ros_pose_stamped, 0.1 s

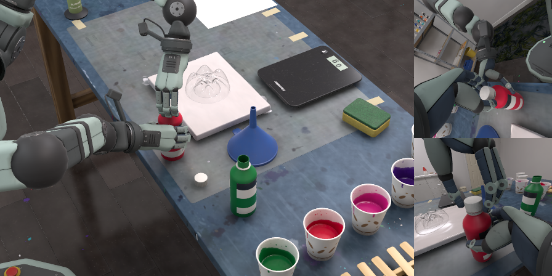R 438 253 79, -1 81 -58, 100 1 0, 45, tips 15 9 105, 18 66 105, 3 68 105, -10 65 102. L 436 254 147, 1 0 -100, -6 100 0, 34, tips 13 -16 105, 17 -62 106, 3 -62 105, -10 -62 102. Camera 849 -787 1104, -22 69 -69, 96 27 -3
right_pose: {position: {x: 0.4381, y: 0.2527, z: 0.0786}, orientation: {x: -0.626, y: -0.631, z: -0.323, w: 0.324}}
right_gripper: {position: 0.0450}
right_thumb: {thumb_x: 0.0147, thumb_y: 0.0092, thumb_z: 0.1046}
right_index: {index_x: 0.0185, index_y: 0.0662, index_z: 0.1053}
right_middle: {middle_x: 0.0032, middle_y: 0.0676, middle_z: 0.1049}
right_ring: {ring_x: -0.0102, ring_y: 0.0653, ring_z: 0.1018}
left_pose: {position: {x: 0.4360, y: 0.2538, z: 0.1467}, orientation: {x: -0.030, y: 1.000, z: 0.001, w: 0.004}}
left_gripper: {position: 0.0335}
left_thumb: {thumb_x: 0.0129, thumb_y: -0.0159, thumb_z: 0.1046}
left_index: {index_x: 0.0173, index_y: -0.0623, index_z: 0.1057}
left_middle: {middle_x: 0.0032, middle_y: -0.0617, middle_z: 0.1050}
left_ring: {ring_x: -0.0105, ring_y: -0.0620, ring_z: 0.1023}

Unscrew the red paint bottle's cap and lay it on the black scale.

right_pose: {position: {x: 0.4379, y: 0.2524, z: 0.0747}, orientation: {x: -0.628, y: -0.632, z: -0.319, w: 0.325}}
right_gripper: {position: 0.0305}
right_thumb: {thumb_x: 0.0148, thumb_y: 0.0493, thumb_z: 0.0916}
right_index: {index_x: 0.0171, index_y: 0.0423, index_z: 0.0992}
right_middle: {middle_x: 0.0034, middle_y: 0.0537, middle_z: 0.1020}
right_ring: {ring_x: -0.0106, ring_y: 0.0598, ring_z: 0.1011}
left_pose: {position: {x: 0.4365, y: 0.2539, z: 0.1466}, orientation: {x: -0.030, y: 1.000, z: 0.001, w: 0.004}}
left_gripper: {position: 0.0254}
left_thumb: {thumb_x: 0.0128, thumb_y: -0.0199, thumb_z: 0.1046}
left_index: {index_x: 0.0173, index_y: -0.0563, index_z: 0.1057}
left_middle: {middle_x: 0.0032, middle_y: -0.0567, middle_z: 0.1050}
left_ring: {ring_x: -0.0105, ring_y: -0.0570, ring_z: 0.1023}
